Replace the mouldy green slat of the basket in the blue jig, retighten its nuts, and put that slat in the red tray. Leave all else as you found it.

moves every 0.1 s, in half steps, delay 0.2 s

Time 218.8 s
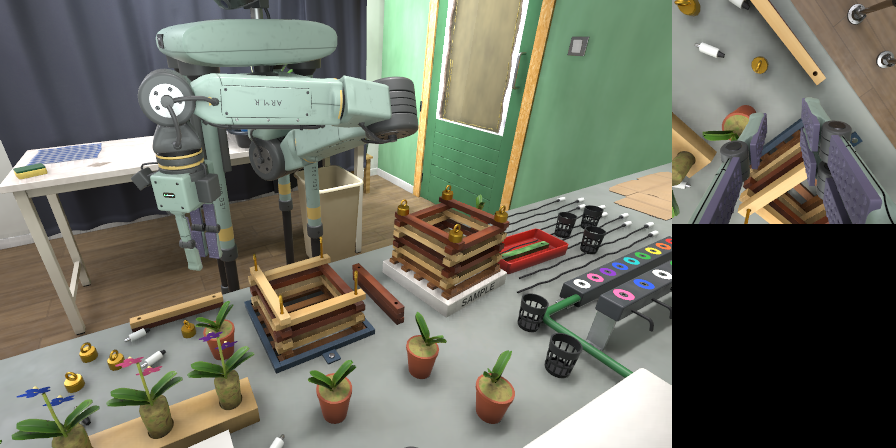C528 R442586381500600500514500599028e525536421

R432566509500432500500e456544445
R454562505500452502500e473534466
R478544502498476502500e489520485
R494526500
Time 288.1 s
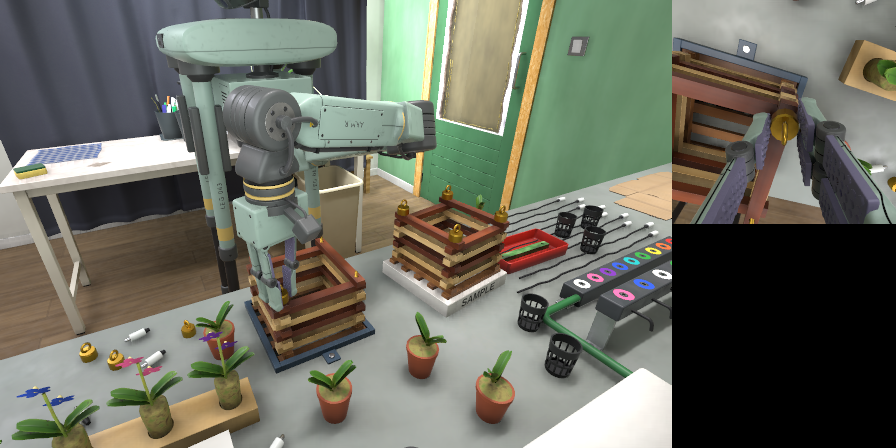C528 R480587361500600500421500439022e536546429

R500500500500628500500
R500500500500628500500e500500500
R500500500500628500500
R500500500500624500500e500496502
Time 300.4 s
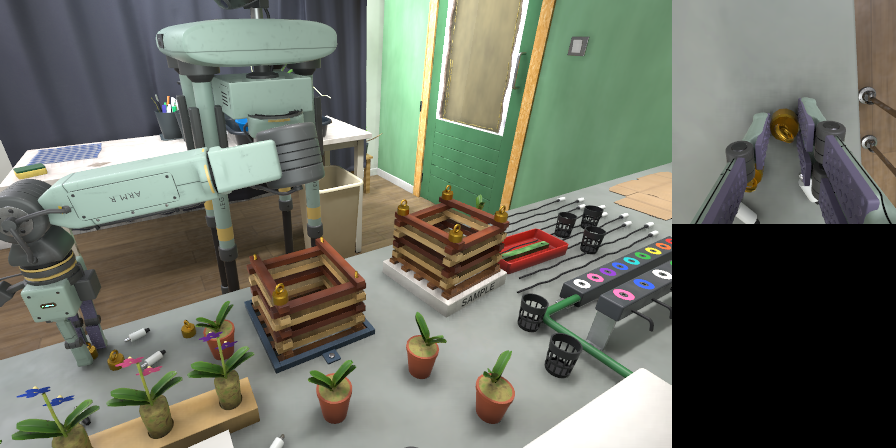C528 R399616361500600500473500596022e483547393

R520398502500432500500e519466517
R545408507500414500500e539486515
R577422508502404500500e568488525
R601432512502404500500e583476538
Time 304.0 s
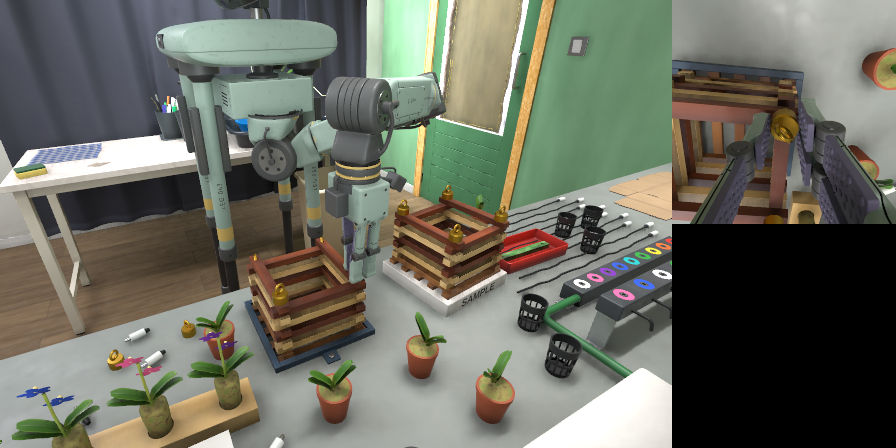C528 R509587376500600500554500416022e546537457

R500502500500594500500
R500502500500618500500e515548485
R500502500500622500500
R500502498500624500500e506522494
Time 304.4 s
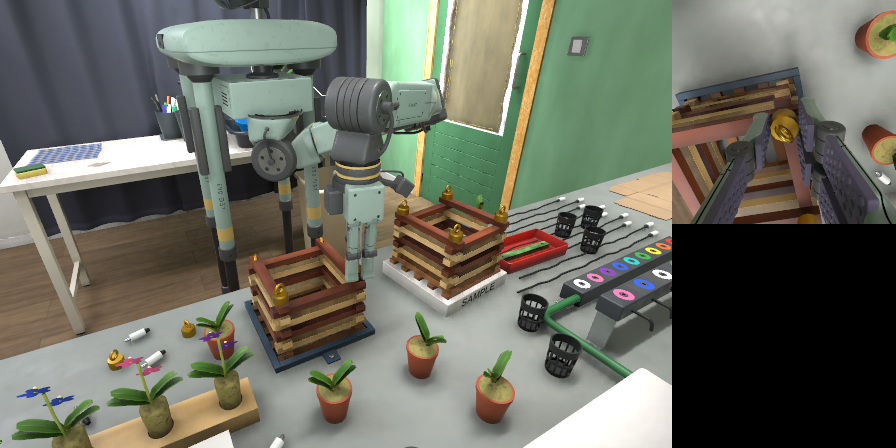C528 R509587376500600500516500401022e547540456

R500502498500622502500e502510498
R500502498500620502500e500502498
R500502498500620500500e500498502
R500502498498622500500
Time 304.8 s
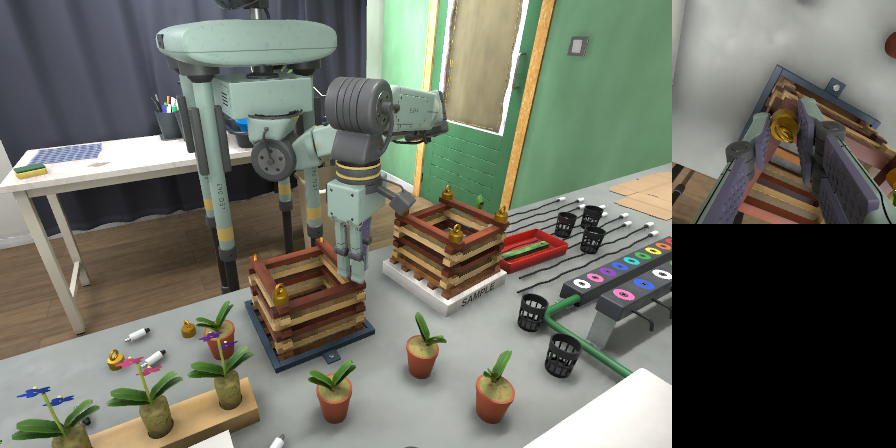C528 R509587375500600500444500417022e548545454

R500502498498622500500e500500502
R500502498500622502500e500500500
R500502498500622500500e498490504
R500502498500622500500
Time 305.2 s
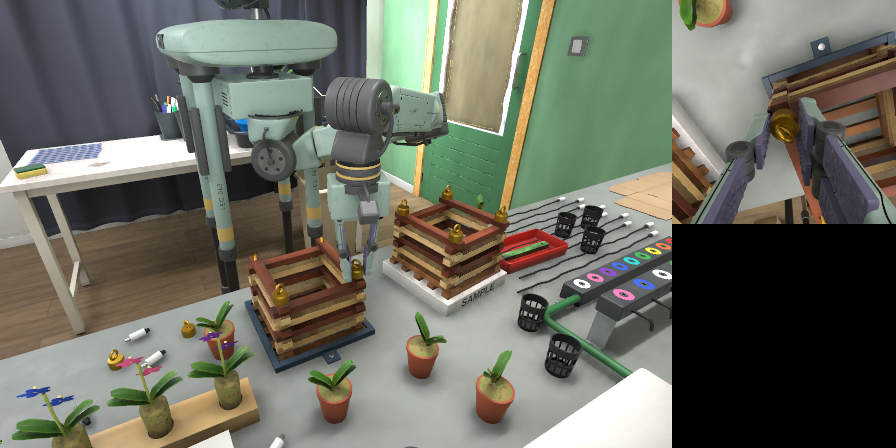C528 R509587375500600500400500497022e548546454

R500502498500618500500e500496502
R500502498500622500500e500500500
R500502500500622500500e498492504
R500502500500622502500e500502500
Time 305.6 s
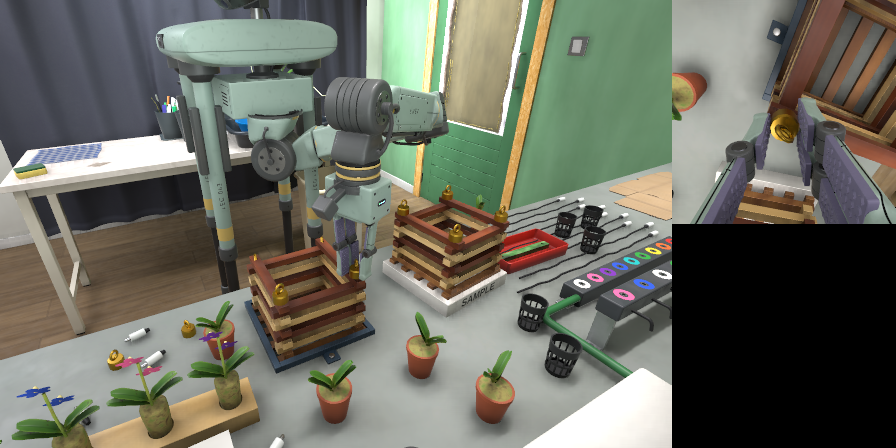C528 R509587375500600500432500573022e548546454

R500502500500620502500e502506500
R500502500500622500500e500500500
R500502500500622500500
R500502500500620500500e500496502
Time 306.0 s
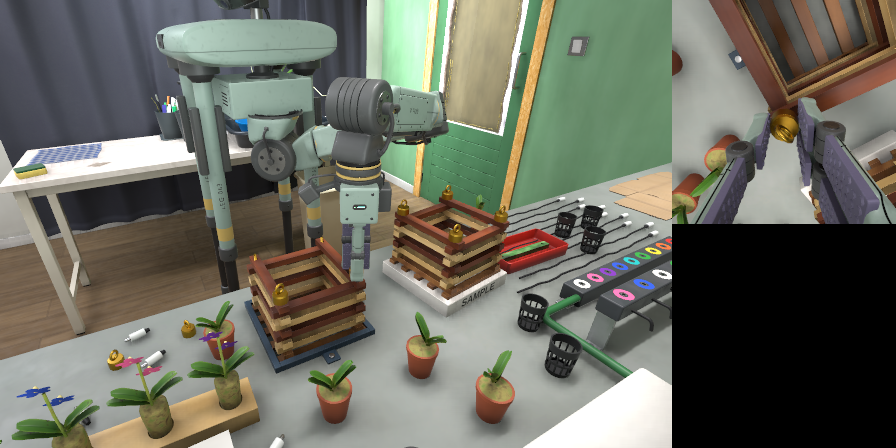C528 R509587375500600500510500599022e548546454

R500502500500622500500
R500502500500620500500e498492504
R500502500500620500500e500500502
R500502500500620500500
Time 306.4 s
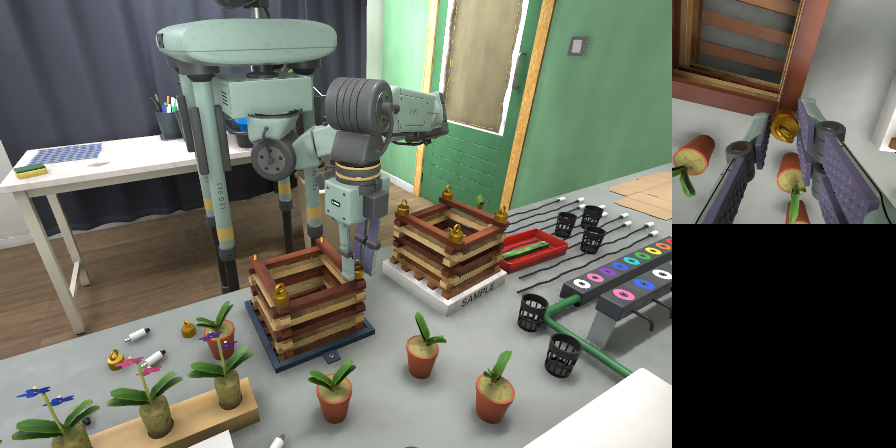C528 R509587375500600500582500558022e548546454

R500502500500614500510
R500502500500574500500
hold
R500500500500506500500
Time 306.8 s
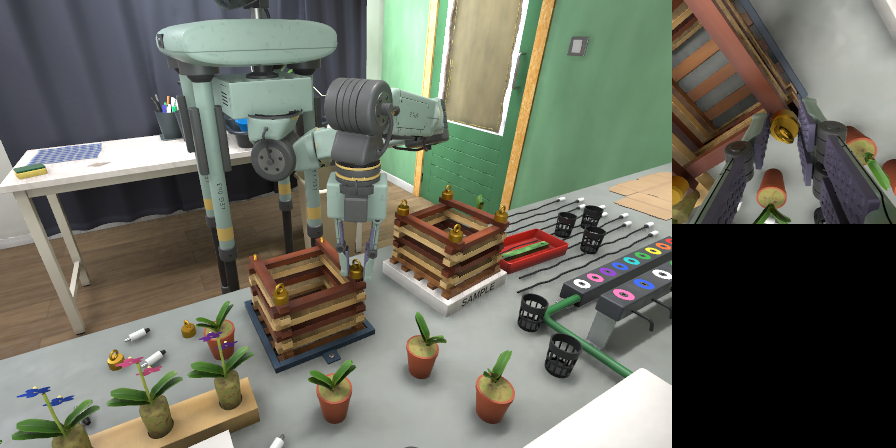C528 R509587376500600500598500482026e549549453

hold
hold
R500498500500450500500
R500498498500402500500e493464513
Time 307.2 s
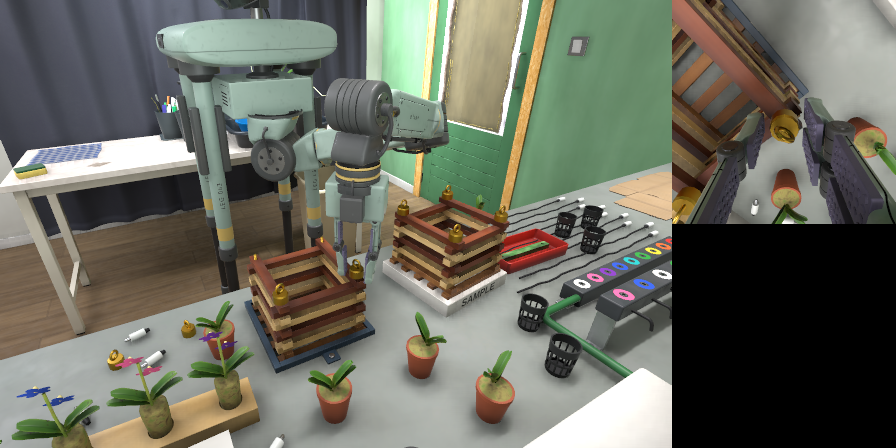C528 R509587375500600500597500476032e549550452

R500498498500378500500
R500498500500376500500
R500498500500378500500
R500500500500376500500
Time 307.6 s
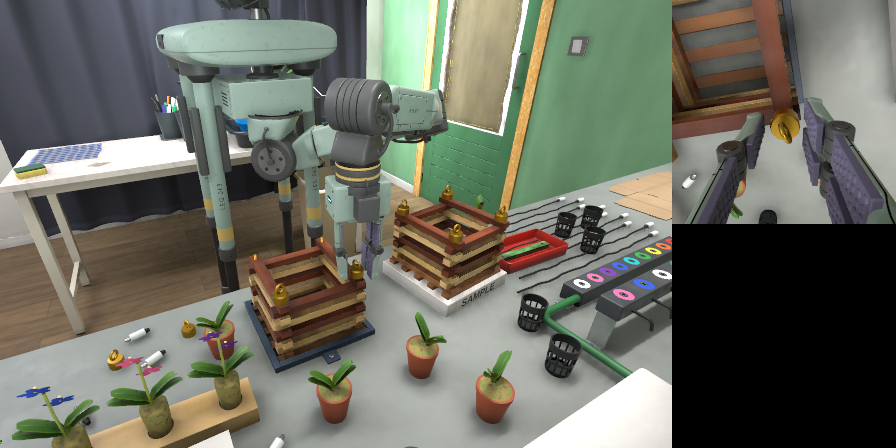C528 R509587375500600500592500540032e548545454

R500500500500376500500e493474509
R500500500500378500500e496486506
R500500500500378500500e502504500
R500500500500376500500e500498502
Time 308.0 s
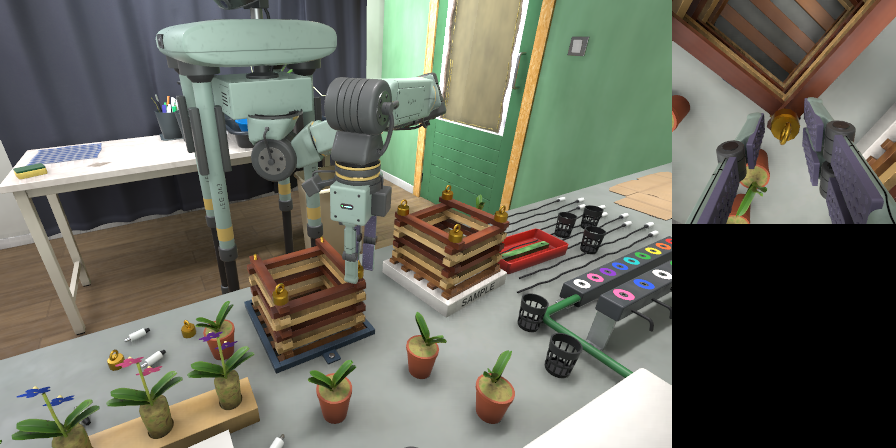C528 R509587375500600500529500596032e546537457

R500500500500376500500e502504500
R500500500500376500500e498494504
R500500500500376500500e502506500
R502500500500376500500e500500502
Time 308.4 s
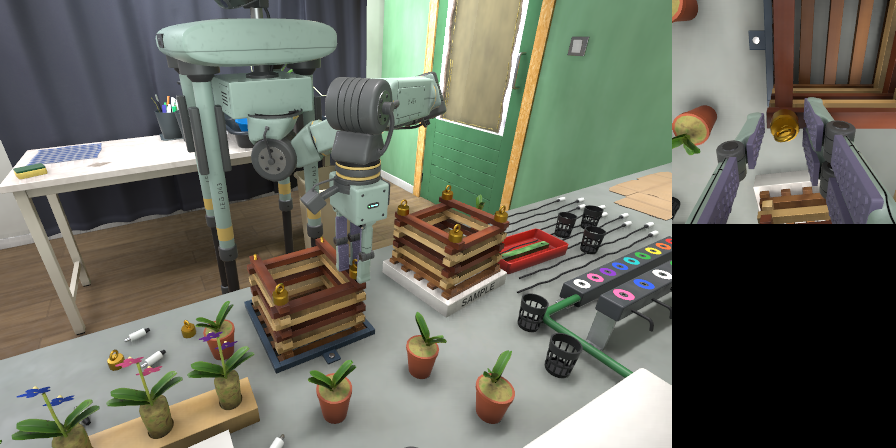C528 R509587375500600500445500583032e546537457

R502500500500374500500e502506500
R500500502500378500500e498496500
R500500502500376500500e500500500
R500500502500376500500e498494502
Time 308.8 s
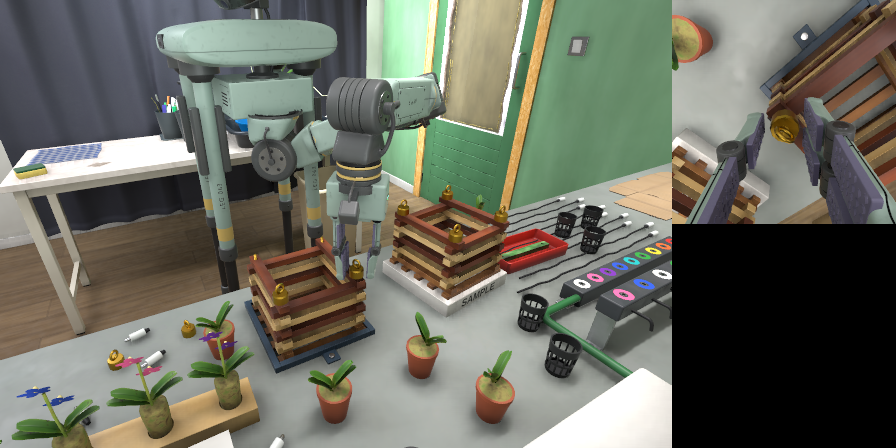C528 R509587375500600500401500512032e546537457

R500500500500374500500e500502500
R500500500500376500500e502506496
R500500500500374500500e500502498
R500500500502376500500e500500498
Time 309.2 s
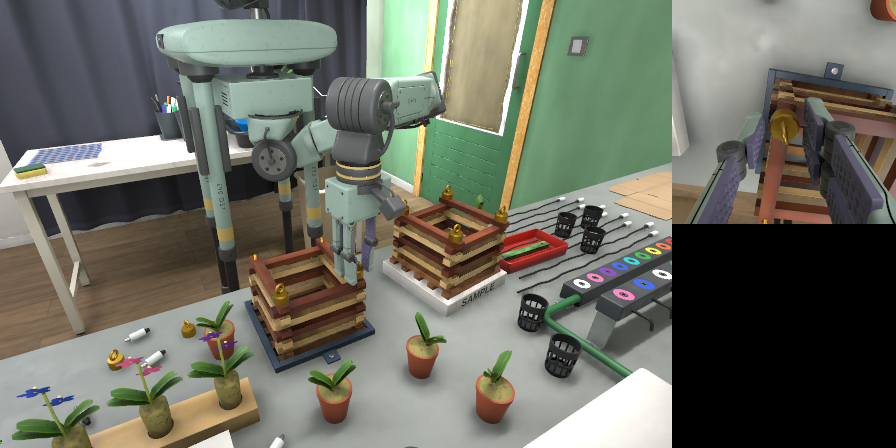C528 R509587375500600500427500431032e546537457

R498500500502376500500e498496500
R498500500500378500500e500500500
R500500500500374500500e498494502
R500500500500384500486
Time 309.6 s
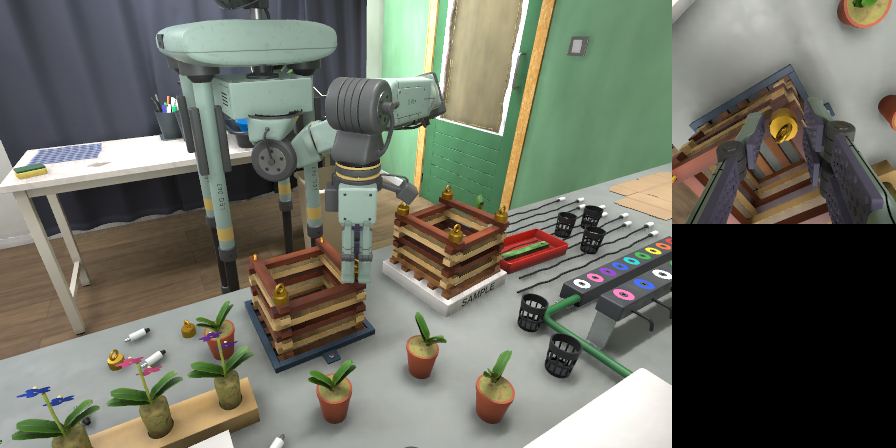C528 R509587375500600500506500400032e546537457

R500500500500424500500
R500500500500480500500
R500500500500544500500e510524493
R500500498500594500500
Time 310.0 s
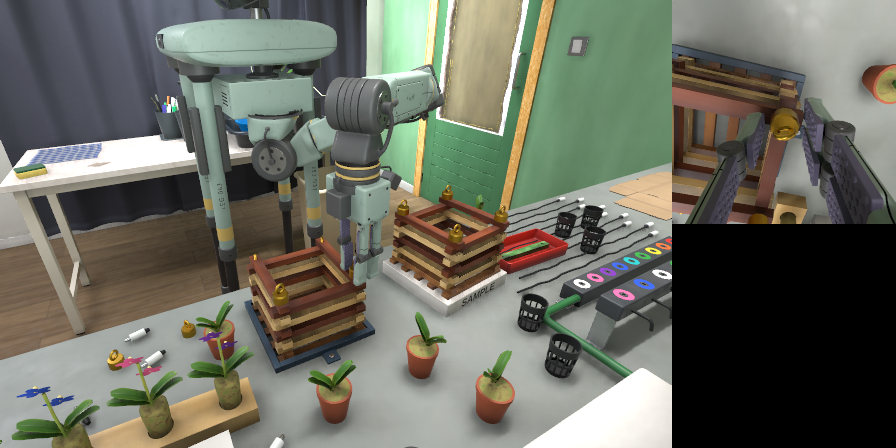C528 R509587376500600500566500425032e544534458

R500502500500618500500
R500500500500622500500
R502500500500624500500
R500500498500628500500e508526493
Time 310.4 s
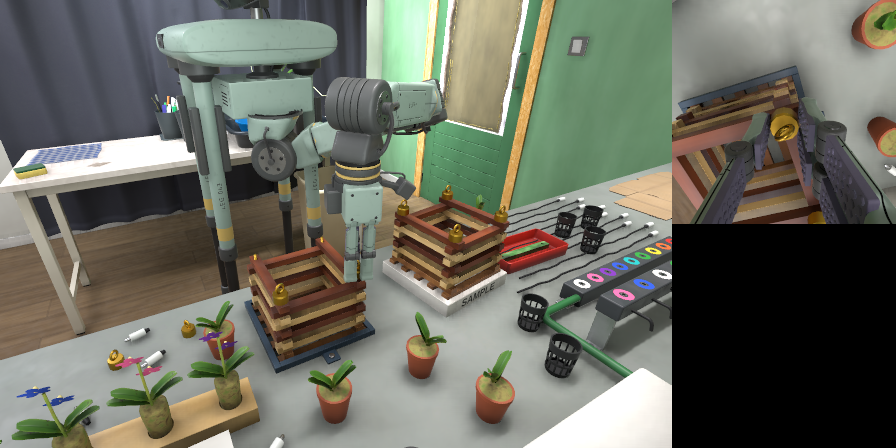C528 R509587376500600500508500400023e547540456

R500500498498626500500e504514496
R500500498498624500500e500498502
R500500498500624500500e500498502
R500500498500624500500e500502498
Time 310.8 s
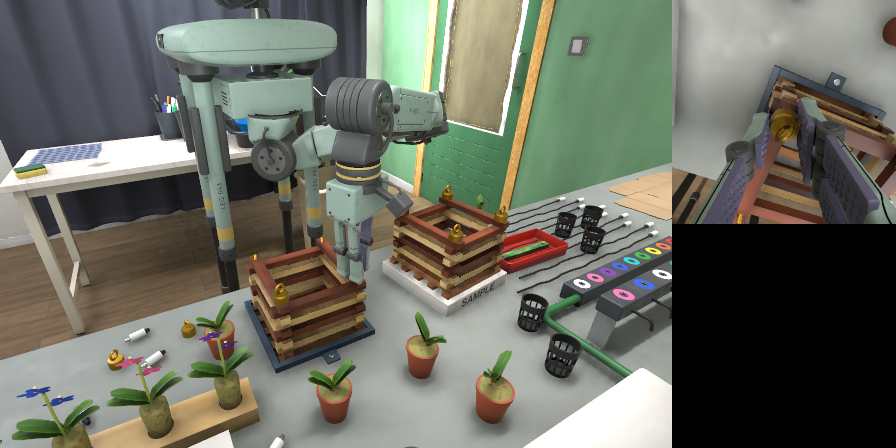C528 R509587376500600500427500431022e548546454

R500500498500626500500e500502500
R500500498498626502500e500500500
R500500498498626502500e500496504
R500500498498624500500
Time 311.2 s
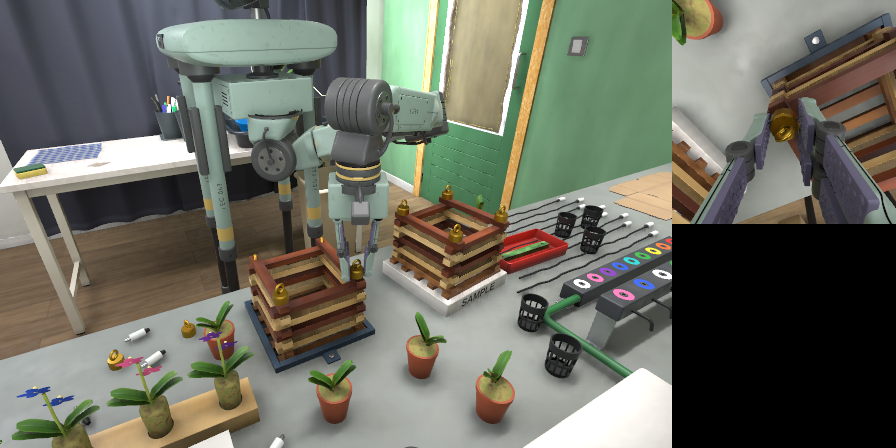C528 R509587376500600500401500513022e548546454

R498500498500624500500e498496498
R498500498500624500500
R498500498500628500500e498494502
R500500498500624500500e500500500
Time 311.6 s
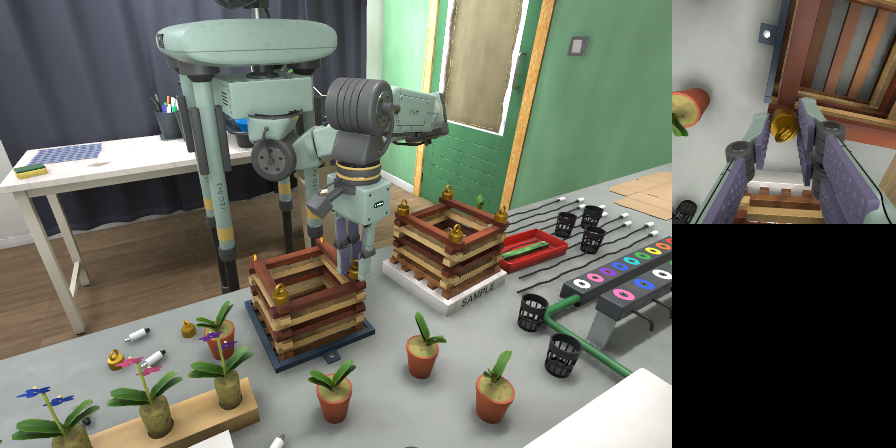C528 R509587375500600500447500585022e548546454

R500500500500624500500e498490504
R500500500500626500500e500498502
R500500500500626500500e500500502
R500500500500624500500e500500500
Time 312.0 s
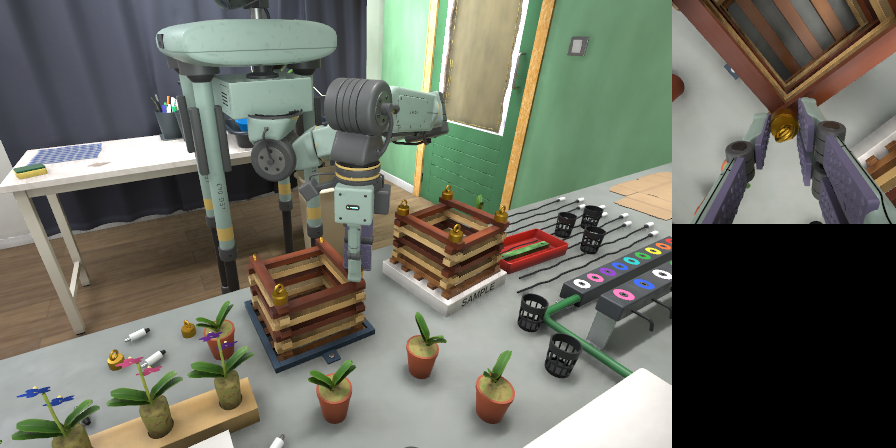C528 R509587375500600500532500595022e548546454

R500500500500628500500e500498502
R500500500500626500500e500498502
R500500500500626500500
R500500500500618500510
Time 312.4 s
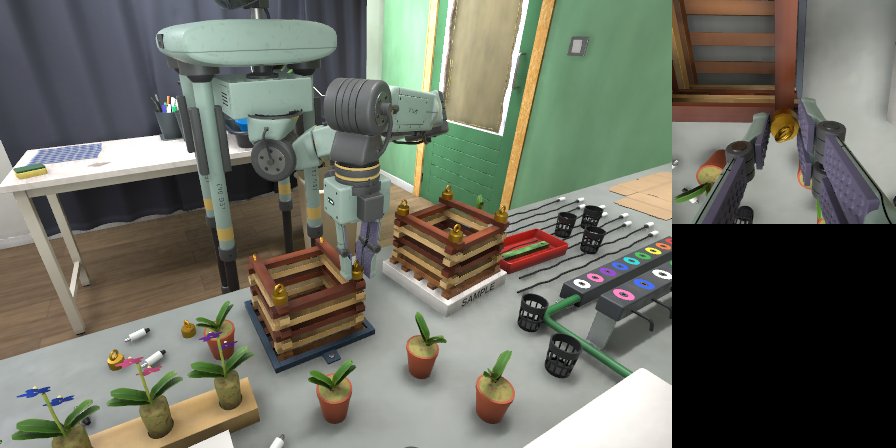C528 R509587375500600500593500536022e548545454

R500500500500576500500
R500500500500530502500
hold
R500500500500500500500
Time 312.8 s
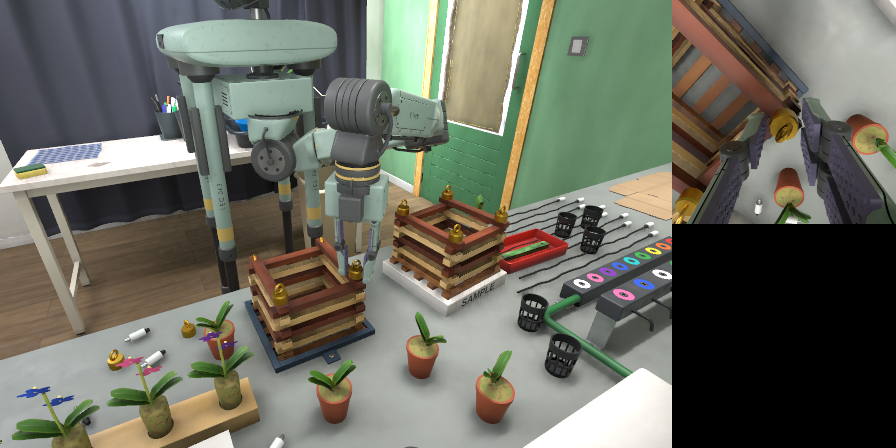C528 R509587375500600500596500473029e549550453

hold
hold
R500502500500452500500e497478508
R500500500500402500500
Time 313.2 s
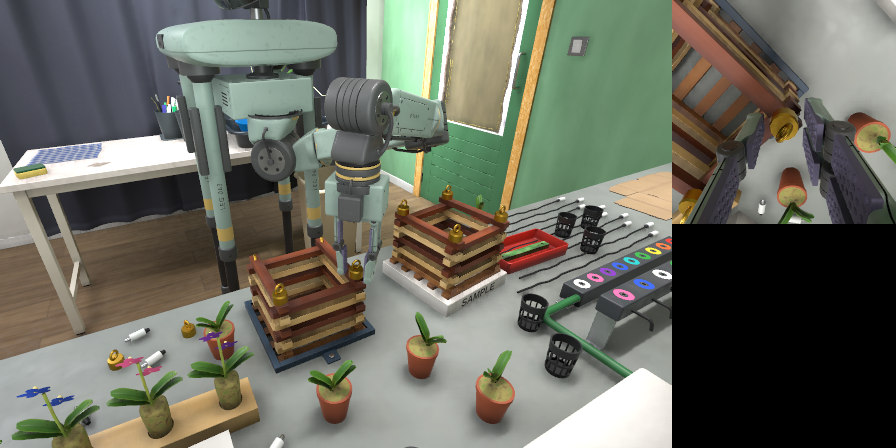C528 R509587375500600500596500470032e549550453

R500498500500376500500
R500500500500374500500
R502500500500374500500
R502500500500376500500
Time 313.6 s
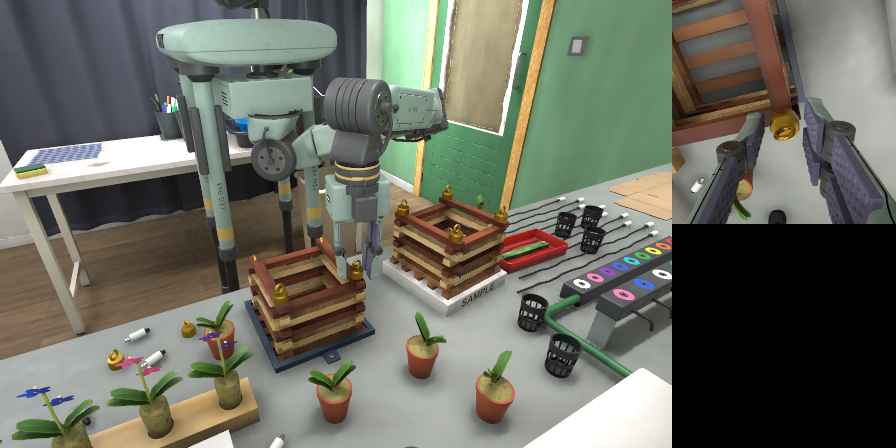C528 R509587375500600500594500535032e548544455

R500498500500376500500e494482506
R500500500500374500500e498494502
R500500500500374502500e502504500
R500500500500372500500e498496502
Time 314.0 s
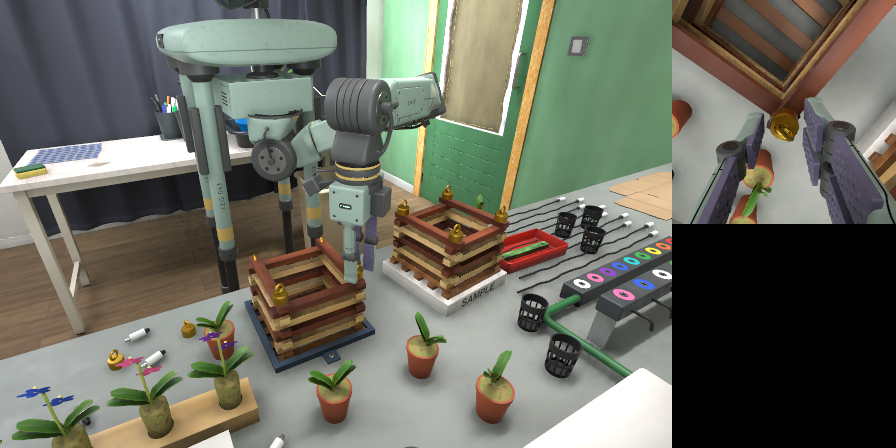C528 R509587375500600500534500594032e546537457

R500500500500372500500e500500502
R500500500500374500500e502506500
R502500500500374500500e502502502
R500500500500376500500e500500500
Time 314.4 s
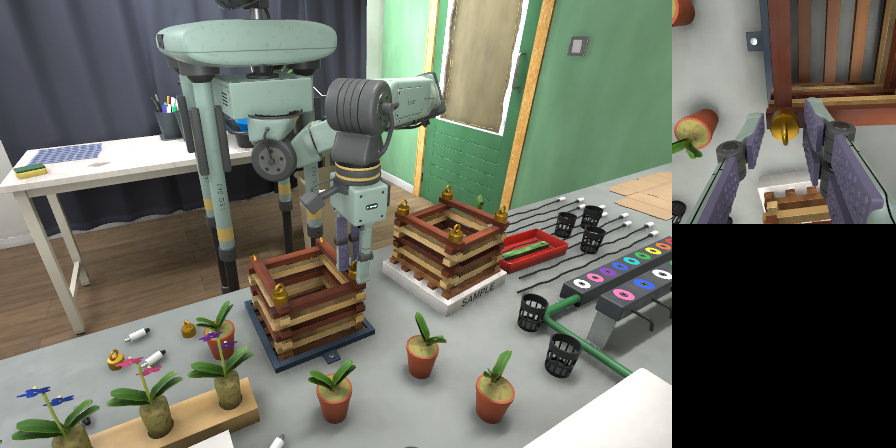C528 R509587375500600500448500585032e546537457

R500500500500372500500e498494502
R500500502500374500500e500500500
R500500502500376500500e498496502
R500500500500374500500e502506498
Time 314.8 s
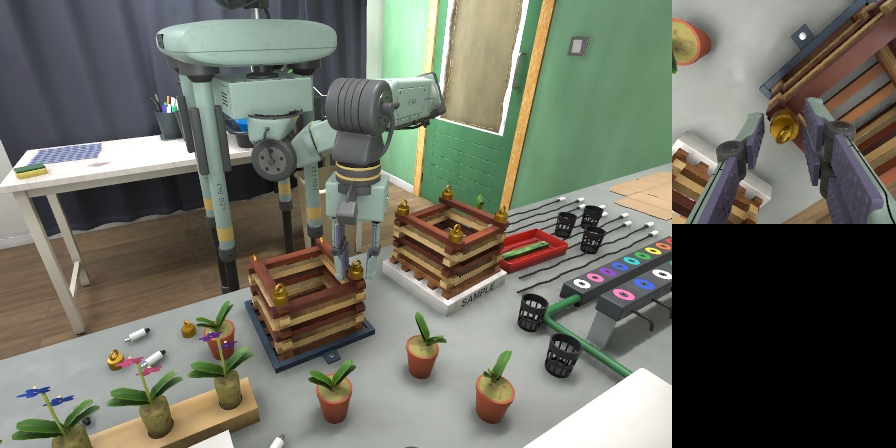C528 R509587375500600500401500514032e546537457

R500500500500374500500e498496500
R500500500500374500500e502504500
R500500502500372500500e498498500
R498500500500374500500e502506498
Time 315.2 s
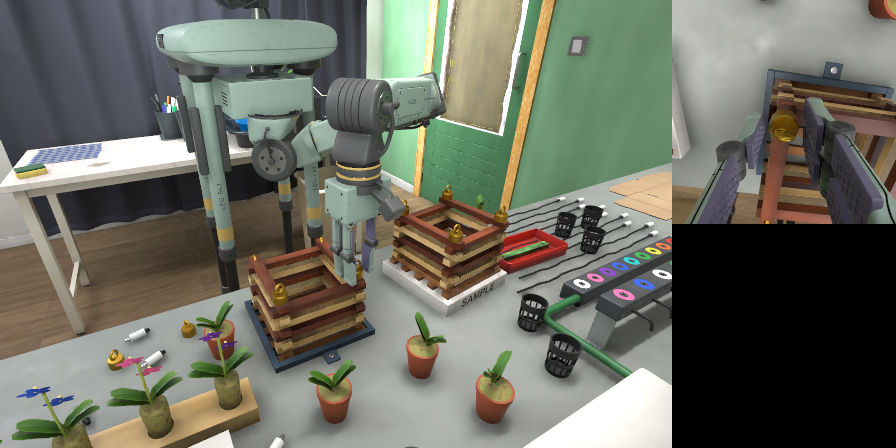C528 R509587375500600500426500433032e546537457

R500500500502374500500e498494500
R500500500500376500500e502504498
R500500500500374500500
R500500500500382500486
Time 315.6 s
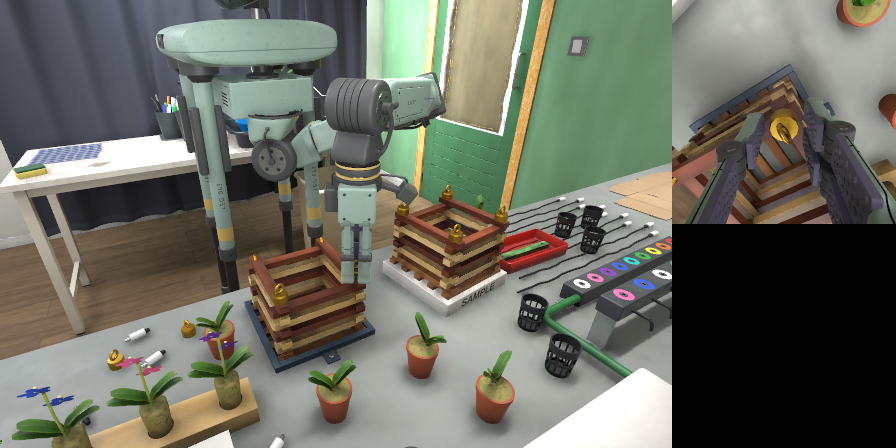C528 R509587375500600500505500400032e546537457

R500500500500426500500
R500500500500476500500
R500500500500544502500
R500500500500594500500e517544487
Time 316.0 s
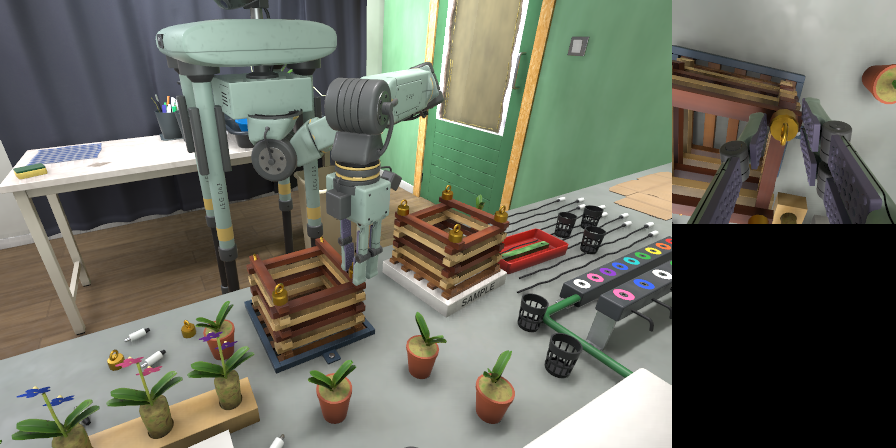C528 R509587376500600500565500424025e544533458

R500500500500618500500
R500500500500624500496
R500500500500624500500
R500500500500626500500
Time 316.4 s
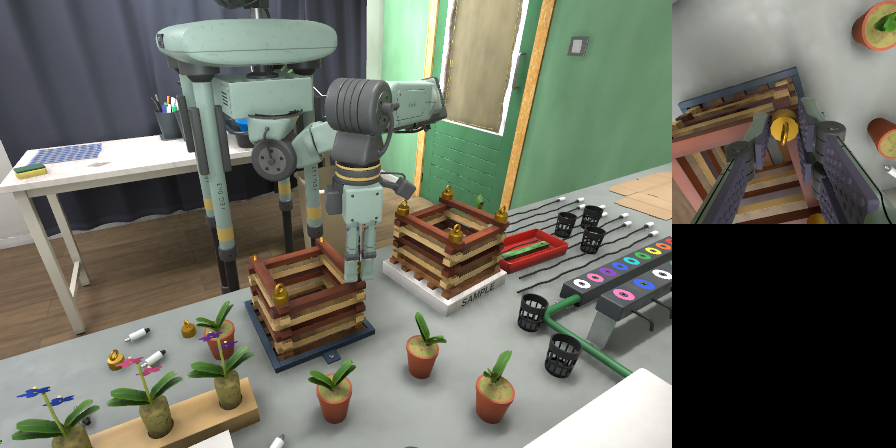C528 R509587376500600500508500400022e546539456

R500500498500626502500e504514496
R500500498500628502500
R500500500500626500500e498494502
R500500500498624500500
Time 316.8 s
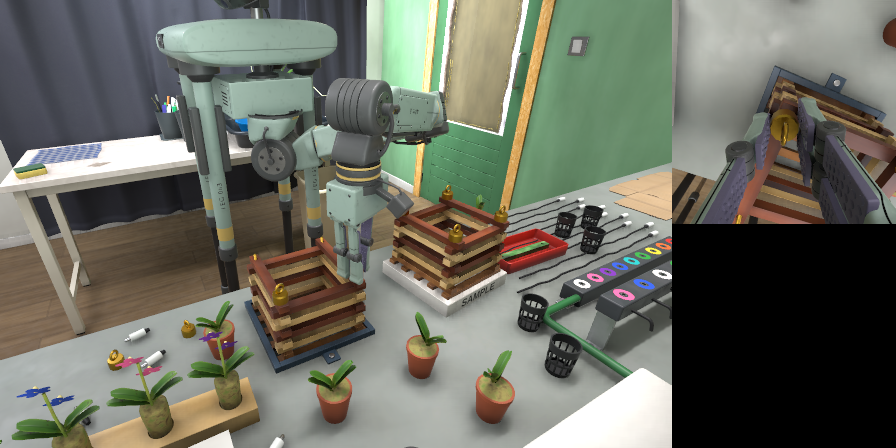C528 R509587375500600501427500431022e548546454

R500500500498628500500e500496504
R500500500500628500500e500500500
R500500500500626500500e498492502
R500500500500624500500e500502498
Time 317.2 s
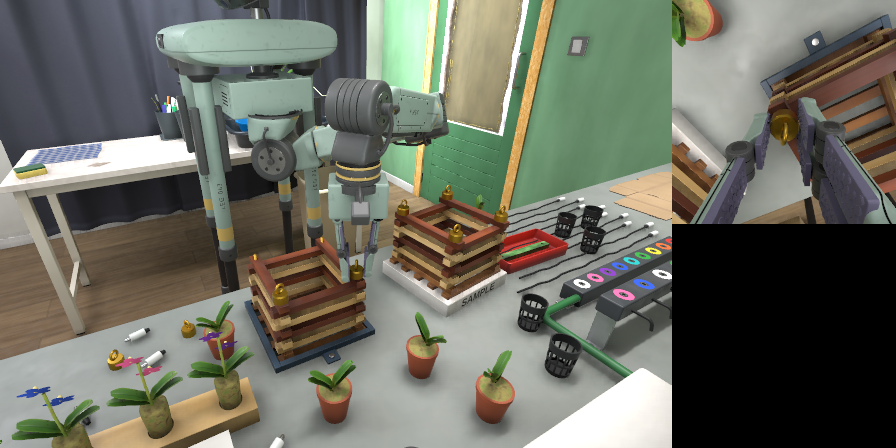C528 R509587375500600500401500513022e548546454

R500500500500626500500e500500498
R500500500500626500500e500502498
R500500500500626500500e498496500
R500500500500626500500e498496500
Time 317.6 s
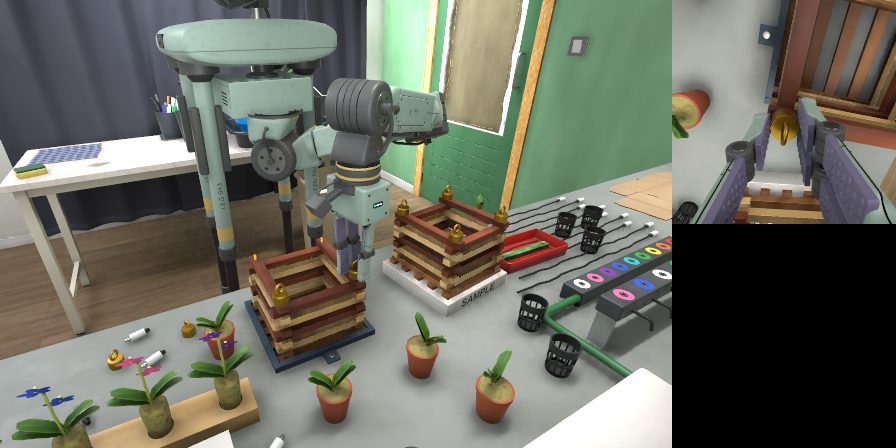C528 R509587375500600500447500585022e548546454

R500500500500626500500e502506500
R500500500500626500500e500498500
R500500500500624500500
R500500500500626500500e498494500
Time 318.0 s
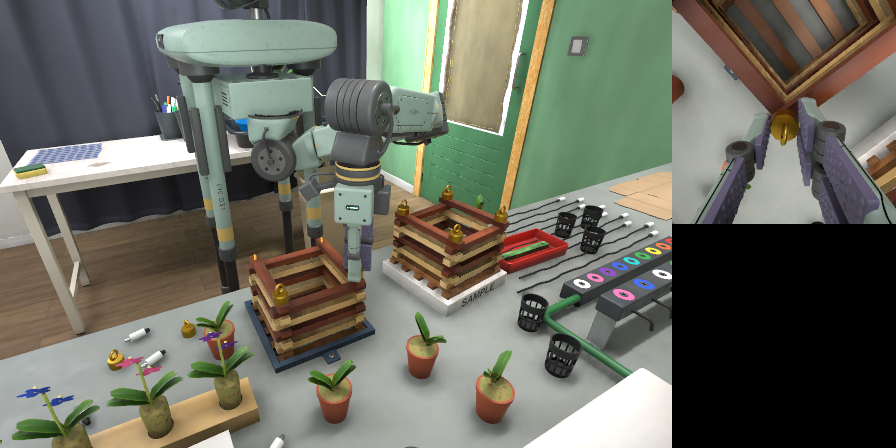C528 R509587375500600500531500595022e548546454

R500500498500626500500e500502498
R500500498500626500500e498494500
R500500498500624500500e500500500
R500500500498616500510
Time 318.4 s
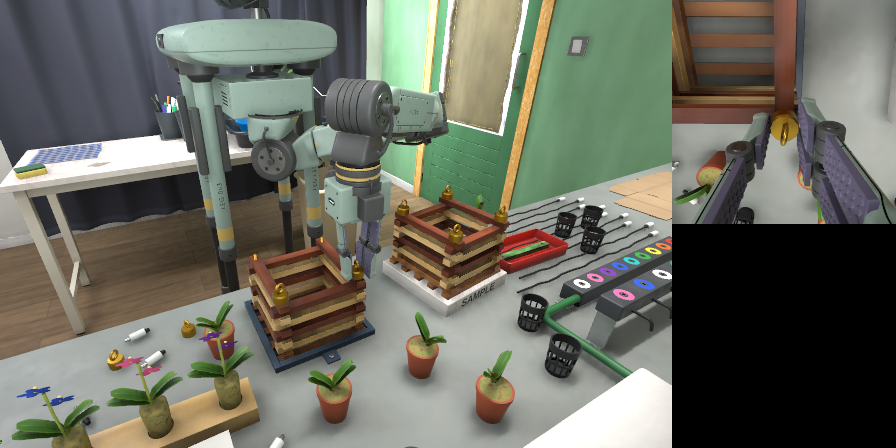C528 R509587376500600500593500536022e548546454

R500500500498578500500
R500500498500532500500
hold
R498500500500500500500
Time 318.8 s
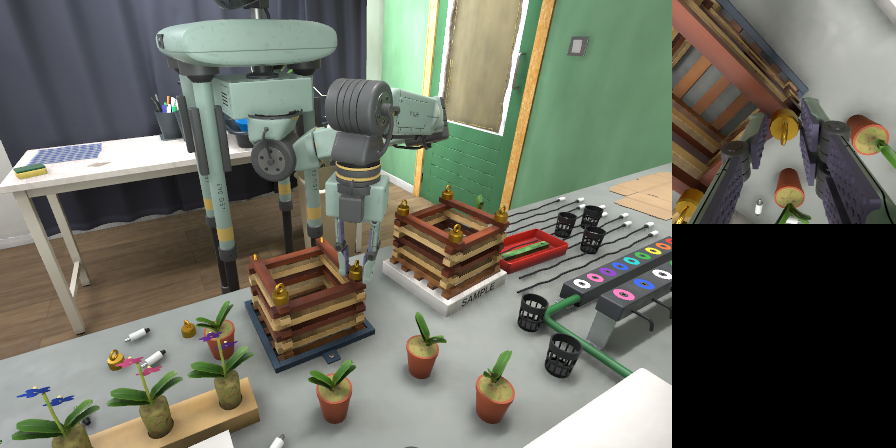C528 R509587375500600500596500471031e549548454

hold
hold
hold
R500500500500450500500
R500500500500402500500
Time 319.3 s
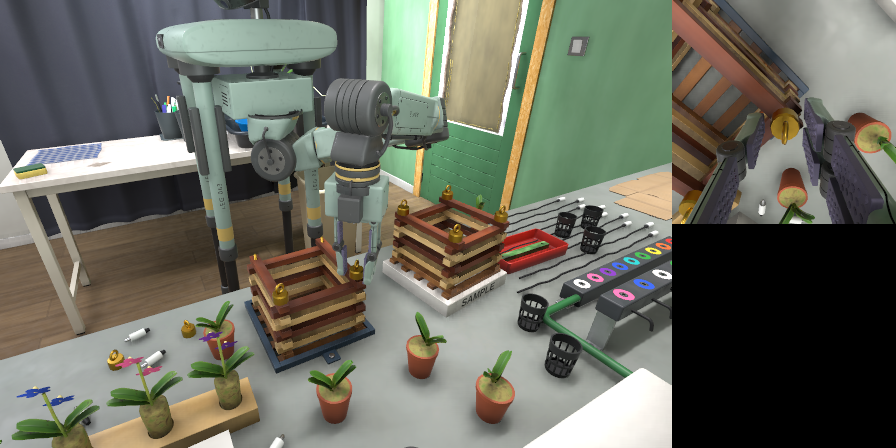C528 R509587375500600500595500470032e549548453

R500500500500376500500
R502500500500376500500e489456517
R502500500500376500500
R500498500500376500500e491470509
